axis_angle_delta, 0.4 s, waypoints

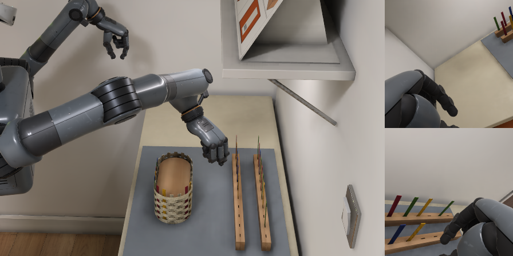R 621 -43 175, 7 -3 -100, 57 -82 6, 6, tips 17 31 123, 25 62 125, 6 44 74, -13 40 66. L 384 469 281, 0 0 -100, -100 0 0, 5, tips 17 -32 124, 25 -61 125, 6 -44 75, -13 -40 67. Base. Camera 332 -1339 1134, 14 83 -54, 99 -17 0

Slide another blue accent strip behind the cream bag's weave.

right position: 5.8 2.5 -0.2; rotation: 0.01 -0.08 1.00 5.6; gripper: 0.6; thumb: 0.0 0.0 0.0; index: 0.0 0.0 0.0; middle: 0.0 0.0 0.1; ring: 0.0 0.0 0.0
left position: 0.0 0.0 0.0; gripper: 0.4; thumb: 0.0 0.0 0.0; index: 0.0 0.0 0.0; middle: 0.0 0.0 0.0; ring: 0.0 0.0 0.0
base: 0.0 0.0 0.0
